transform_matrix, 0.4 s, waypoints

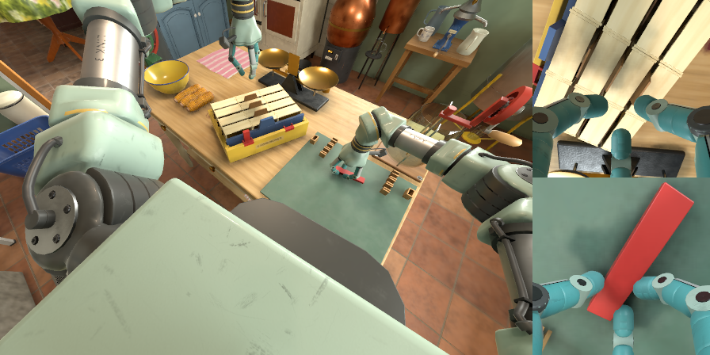R 551 -12 824, 1 1 -100, -100 -4 -1, 26, tips 0 -25 146, 15 11 144, -15 11 144. L 578 423 1062, 0 -1 -100, -46 89 -1, 27, tips 0 21 147, 19 -11 147, -19 -11 146. Base. Head 32 59. Camera 84 38 1401, 43 27 -86, 53 -85 0
right matrix: 0.044 -0.999 0.008 0.551 -0.999 -0.044 0.010 -0.012 -0.010 -0.008 -1.000 0.824; gripper: 0.026; thumb: 0.000 -0.025 0.146; index: 0.015 0.011 0.144; middle: -0.015 0.011 0.144
left matrix: -0.887 -0.462 0.002 0.578 -0.462 0.887 -0.005 0.423 0.001 -0.005 -1.000 1.062; gripper: 0.027; thumb: 0.000 0.021 0.147; index: 0.019 -0.011 0.147; middle: -0.019 -0.011 0.146
base: 0.000 0.000 0.000
head: 0.564 1.033

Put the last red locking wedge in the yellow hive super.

right matrix: 0.044 -0.999 0.008 0.552 -0.999 -0.044 0.015 -0.011 -0.015 -0.009 -1.000 0.861; gripper: 0.009; thumb: 0.000 -0.016 0.143; index: 0.011 0.006 0.142; middle: -0.010 0.006 0.142
left index: 0.019 -0.010 0.147
head: 0.562 1.033
